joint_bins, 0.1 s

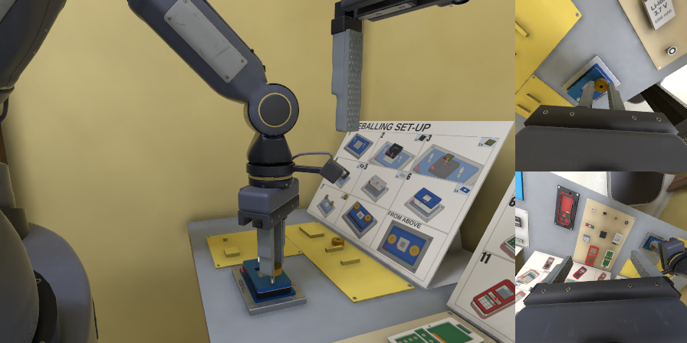R joints 8 -3 -2 110 -21 71 -4, 336 -335 1078, 0 0 -100, 0 100 0, 110. L joints -57 64 -25 89 11 44 144, 409 -110 865, 0 0 -100, -94 -34 0, 25. Torso joints 535. Base. Camera 125 -402 1078, 65 74 -18, 75 -67 -2

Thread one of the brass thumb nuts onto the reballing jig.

128 128 128 128 128 128 128 255 128 129 128 129 128 127 128 44 128 128 128 128
